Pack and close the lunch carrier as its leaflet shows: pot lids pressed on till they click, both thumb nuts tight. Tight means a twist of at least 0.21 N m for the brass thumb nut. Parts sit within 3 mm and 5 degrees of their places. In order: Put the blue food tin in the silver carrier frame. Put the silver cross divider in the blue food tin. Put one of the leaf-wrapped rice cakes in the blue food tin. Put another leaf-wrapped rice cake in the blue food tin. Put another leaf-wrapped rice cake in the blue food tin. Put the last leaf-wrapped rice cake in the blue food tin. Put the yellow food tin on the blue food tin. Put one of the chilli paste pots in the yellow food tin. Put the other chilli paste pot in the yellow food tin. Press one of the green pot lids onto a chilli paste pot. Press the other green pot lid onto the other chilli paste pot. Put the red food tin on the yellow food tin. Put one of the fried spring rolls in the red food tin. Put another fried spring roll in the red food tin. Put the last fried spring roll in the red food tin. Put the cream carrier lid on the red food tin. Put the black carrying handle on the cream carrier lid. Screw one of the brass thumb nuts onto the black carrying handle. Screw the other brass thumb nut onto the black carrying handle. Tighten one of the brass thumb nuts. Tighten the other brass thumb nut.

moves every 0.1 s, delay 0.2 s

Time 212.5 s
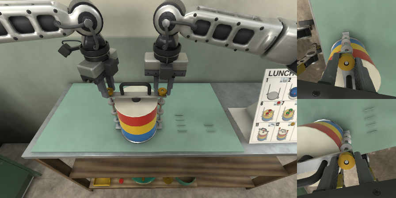C547 R509574327500600499600500497027e576527302 L465574327500600500535499594028e402516292 E500546

R500500500500504500500 L500500500500503500500
R500500500500522500500 L500500500500521500500
R500500500500541500500 L500500500500542500500
R500500500500551500500 L500500500500551500500
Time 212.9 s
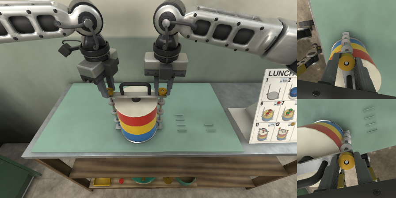C547 R509574327500600499597500475027e576526302 L465574327501600500555499584027e402516293 E500546

R500500500500553500500 L500500500500552500500
R500500500500552500500e502494499 L500500500500552501500
R500500500500552500500 L500500500500552501500
R500500500500553500500 L500500500500553500500
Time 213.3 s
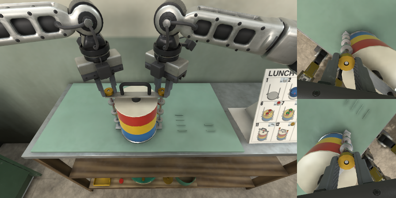C547 R509574327499600500559500419027e577525302 L465574328500600500595500531027e402518293 E500546

R500500500500553500500 L500500500500553500500e500500500
R500500500500552500500 L500500500500553500500
R500500500500552500500 L500500500500552500500
R500500500500553500500 L499500500500552500500
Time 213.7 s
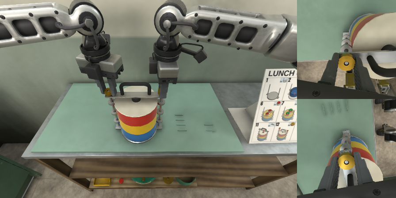C547 R509574327499600500485500401027e577524301 L465574328500600500589500454027e402519293 E500546

R500500500500553500500 L499500500500553500500
R500500501500553500500 L499500500500553500500
R500500501500552500500 L499500500500552500500
R500500501500552500500 L499500500500552500500e500500500
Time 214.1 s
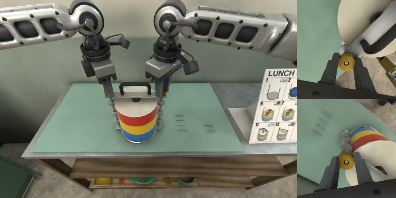C547 R509574327499600501419500441027e577524302 L465574327500600499530499405027e402521294 E500546

R500500500500553500500 L499500500500552500500
R500500500500553500500 L499500500500553500500
R500500500500552500500 L499500500500553500500
R500500500500552500500 L499500501500552500500
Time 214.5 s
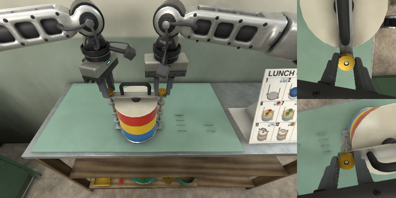C547 R509574327500600501401500515027e577523302 L465574327500600500454499411027e402522294 E500546

R500500500500553500500 L499500501500552500500
R500500500500553500500 L499500501500553500500e500499500
R500500500500553500500 L499500501500553500500
R500500500500552500500 L500500501500552500500
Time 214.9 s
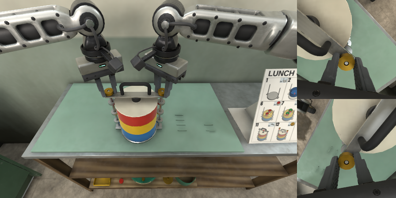C547 R509574327501600500449500586027e576523302 L465574327500600500402500479027e402523294 E500546

R500500500500549500500e500493499 L500500501500548500500
R500500500500531500500 L500500501500531500500
R500500500500511500500
hold
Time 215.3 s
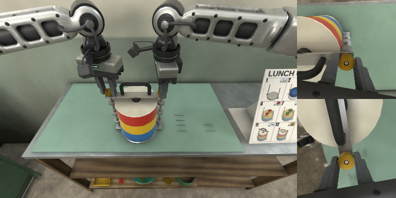C547 R509574327501600500502500600027e576520301 L465574327500600500406500533027e402524294 E500546

hold
R500500500500500500514 L500500501500500500515
R500500500500500500511 L500500501500500500511
hold
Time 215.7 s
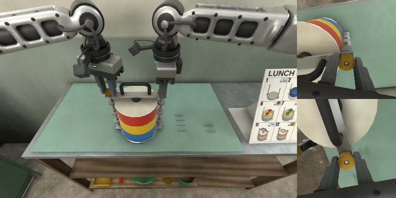C547 R509574327501600500504500600040e576520301 L465574327500600500406500535039e402524294 E500546

hold
R500500500500492500500 L500500500500488500500
R500500500500478500500 L500500500500467500500
R501500500500469500500 L500500500500453500500
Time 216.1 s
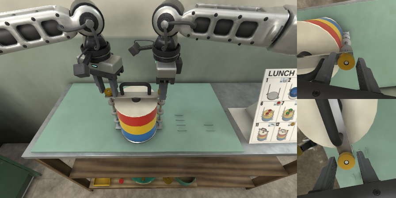C547 R509574327501600500495500600038e576520301 L465574328500600500403500522038e402524294 E500546

R501500500500466500500 L500500500500448500500e499495499
R500500501500465500500 L500500500500447500500
R500500501500465500500 L500500500501447500500
R500500500500465500500 L500500500500448500500
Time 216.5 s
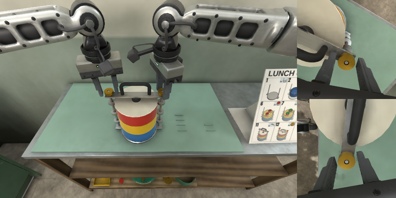C547 R509574327501600500446500584038e576521301 L465574328499600500415499448038e402523294 E500546

R500500500500465500500 L500500500500448499500
R500500500500465500500 L500500499500448500500
R499500500500465500500 L500500499500448500500e500494499
R500500500500465500500 L500500500500447500500
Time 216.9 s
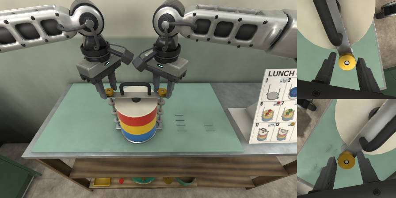C547 R509574327501600501411500546038e576522301 L465574327500600499476499403038e402522294 E500546

R500500500500466500500 L500499500500447500500
R500500500500466500500 L500499500500448500500
R500500500500465500500 L500500500500448500500
R500500500500465500500 L500500500500447500500
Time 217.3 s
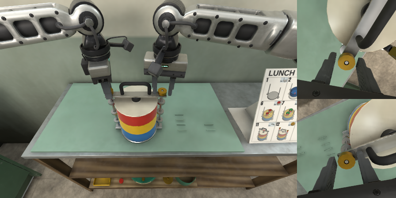C547 R509574327500600501400500496038e576523302 L465574327500600499552500414038e402520293 E500546

R500500500500465500500 L500500500500447500500
R500500500500465500500 L500500500500448500500
R500500500500465500500 L500500500500448500500e500494499
R500500500500466500500 L500500500500448500500
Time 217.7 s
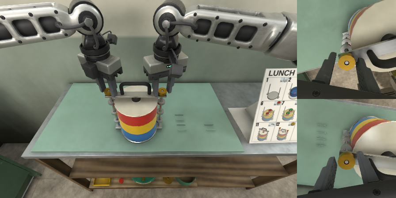C547 R509574327500600501416500446038e577524302 L465574327500600499597499476038e402520293 E500546

R500500500500466501500 L500500500500447500500
R500500500500465501500 L500501500500447500500
R500500500500465500500 L500500500500448500500
R500500500500465499500 L500500500500448500500
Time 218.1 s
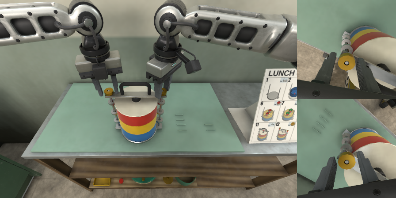C547 R509574327499600501454500411038e577525301 L465574327501600500585499552038e401518293 E500546

R500500500500465500500 L500500500500447500500e502493500
R500500500500473500500 L500500500500459500500
R500500500500487500500 L501500500500480500500
L500500500
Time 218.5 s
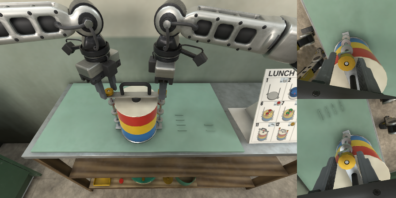C547 R509574327499600500494500400038e577525302 L465574328500600501539499592038e402516293 E500546

hold
hold
R500500500500500500486 L500500500500501500486
hold
hold
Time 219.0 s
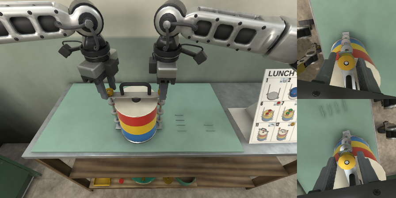C547 R509574327499600500497500400038e577525302 L465574328500600500535499594038e402516293 E500546

R500500500500501500495 L500500500500500500495
R500500500500508500500 L500500500500511500500
R500500500500522500500 L500500500500531500500
R500500500500532500500 L500500500500546500500
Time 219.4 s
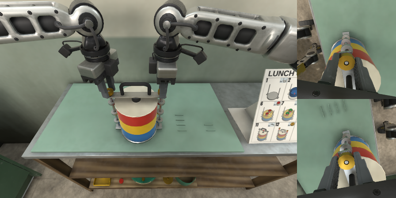C547 R509574327499600500495500400027e577525302 L465574327500600500537499593027e402516293 E500546

R500500500500535500500 L500500500500551500500
R500500500500535500500 L500500500500551500500
R500500501500535500500e499495500 L500500500500551500500
R500500501500535500500 L500500500500551500500
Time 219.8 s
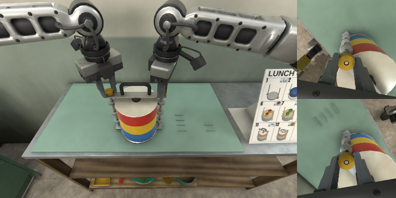C547 R509574327499600500445500416027e577525302 L465574327501600500591499542027e402518293 E500546

R500500501500535500500 L500500500500551500500
R500500501500535500500 L500500500500551500500e500500500
R500500501500535500500 L500500500500551500500
R500500501500535500500 L500500500500551500500
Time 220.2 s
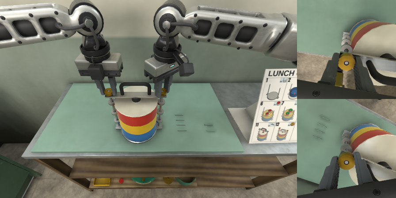C547 R509574327500600501414500449027e577524302 L465574328501600500597499476027e402519293 E500546

R500500501500535500500 L500500500500551500500
R500500501500535500500 L500500500500551500500
R500500501500535500500 L500500500500552500500
R500500501500536500500 L500500500501552500500e500500500
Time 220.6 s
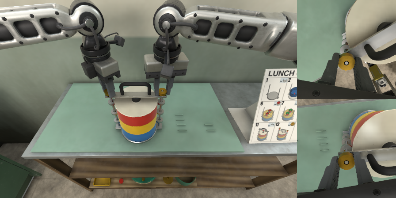C547 R509574327500600501400500499027e577523302 L465574327500600499554499416027e402521294 E500546

R500500501500536500500 L500500500501551500500
R500500501500535500500 L500500500500551500500
R500500501500535500500 L500500500500552500500
R500500500500536500500 L500500500500552500500
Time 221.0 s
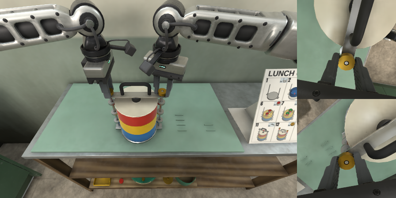C547 R509574327500600501416500555027e576523302 L465574327500600500472500404027e402522294 E500546

R500500500500537500500 L500500500500552500500
R500500500500529500500 L500500500500541500500
R500500500500515500490 L500500500500521500490
R500500500500505500490 L500500500500507500490
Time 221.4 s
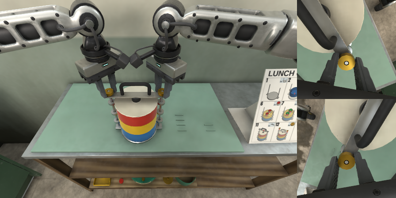C547 R509574327501600500451500587030e576522301 L465574327500600500417500444030e402523294 E500546

hold
hold
hold
hold
R500500500500500500515 L500500500500500500515
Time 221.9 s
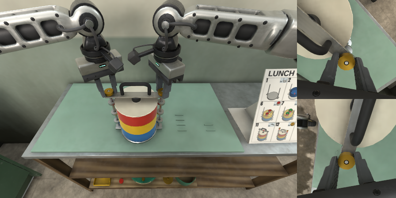C547 R509574327501600500454500589029e576522301 L465574327500600500414500449029e402523294 E500546

R500500500500500500511 L500500500500500500511
hold
hold
R500492500 L500493500
